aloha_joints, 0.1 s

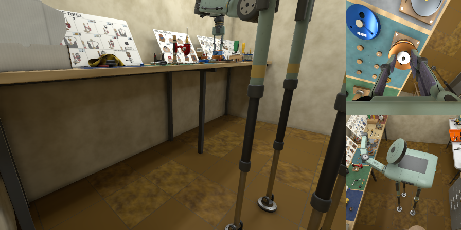R joints 2 104 90 67 77 96 -10, 730 -371 891, 0 0 -100, -86 -51 0, 35. Torso joints 586. Base. Camera -223 732 802, 78 -55 -30, -58 -81 -2
[0.039, 1.822, 1.572, 1.164, 1.341, 1.671, -0.176, 0.30, 0.586, 0.000, 0.000, 0.000]

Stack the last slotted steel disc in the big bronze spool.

[0.039, 1.824, 1.573, 1.168, 1.344, 1.669, -0.179, 0.40, 0.586, 0.000, 0.000, 0.000]
